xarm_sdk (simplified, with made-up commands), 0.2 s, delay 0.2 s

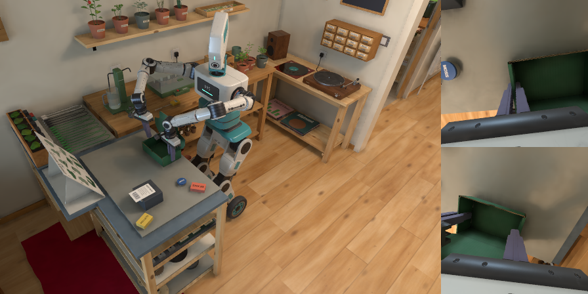R 512 -122 115, -10 12 -99, 17 -98 -14, 0. L 484 76 46, 0 1 -100, 3 -100 -1, 8. Base. Camera 1266 1283 1307, -54 -55 -63, -74 67 5
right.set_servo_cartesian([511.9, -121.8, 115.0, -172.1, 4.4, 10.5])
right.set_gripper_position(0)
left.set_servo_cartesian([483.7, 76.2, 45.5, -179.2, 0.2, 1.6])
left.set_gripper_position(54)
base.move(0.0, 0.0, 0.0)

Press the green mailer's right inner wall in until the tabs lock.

right.set_servo_cartesian([538.1, -95.1, 126.4, -153.4, -9.0, 34.7])
right.set_gripper_position(23)
left.set_servo_cartesian([484.0, 76.2, 44.5, -178.7, 0.3, 1.7])
left.set_gripper_position(47)
base.move(-0.1, -0.1, 0.0)
